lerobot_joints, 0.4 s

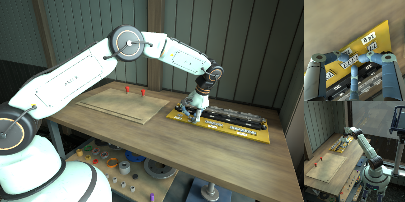R joints 129 60 61 26 71 -80, -377 -550 18, 25 -14 -96, 48 -84 25, 27, tips 0 -23 132, 17 10 131, -19 11 133. Torso joints 166. Base. Camera -548 171 414, 43 -81 -40, -88 -47 0
{"j1.pos": 128.5, "j2.pos": 60.1, "j3.pos": 60.8, "j4.pos": 26.5, "j5.pos": 71.3, "j6.pos": -79.6, "grip.pos": 19, "thumb_x.pos": 0.0, "thumb_y.pos": -22.6, "thumb_z.pos": 132.4, "index_x.pos": 17.0, "index_y.pos": 9.8, "index_z.pos": 131.4, "middle_x.pos": -19.1, "middle_y.pos": 11.1, "middle_z.pos": 132.8, "t1.pos": 165.6, "forward.pos": 0.0, "left.pos": 0.0, "turn_left.pos": 0.0}

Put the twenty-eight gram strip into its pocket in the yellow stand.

{"j1.pos": 128.6, "j2.pos": 59.6, "j3.pos": 60.4, "j4.pos": 26.3, "j5.pos": 72.2, "j6.pos": -79.3, "grip.pos": 20, "thumb_x.pos": 0.0, "thumb_y.pos": -22.8, "thumb_z.pos": 132.4, "index_x.pos": 17.8, "index_y.pos": 10.0, "index_z.pos": 131.5, "middle_x.pos": -19.5, "middle_y.pos": 11.5, "middle_z.pos": 132.9, "t1.pos": 165.6, "forward.pos": 0.0, "left.pos": 0.0, "turn_left.pos": 0.0}
